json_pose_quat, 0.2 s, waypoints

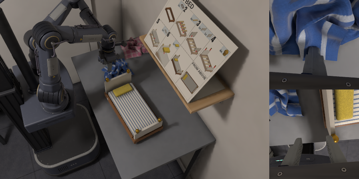R 384 -122 982, -9 0 -100, 1 -100 0, 44. L 434 56 776, 1 0 -100, -91 -42 -1, 0. Base. Camera 138 -1022 2019, 25 54 -81, 91 -40 1
{"right": {"position": [0.384, -0.122, 0.982], "rotation": [0.000, -0.999, -0.003, 0.045], "gripper": 0.044}, "left": {"position": [0.434, 0.056, 0.776], "rotation": [0.002, -0.841, 0.540, -0.003], "gripper": 0.000}, "base": [0.000, 0.000, 0.000]}

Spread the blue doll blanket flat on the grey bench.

{"right": {"position": [0.383, -0.122, 0.981]}, "left": {"position": [0.429, 0.054, 0.782], "rotation": [-0.002, -0.840, 0.542, -0.001], "gripper": 0.019}}
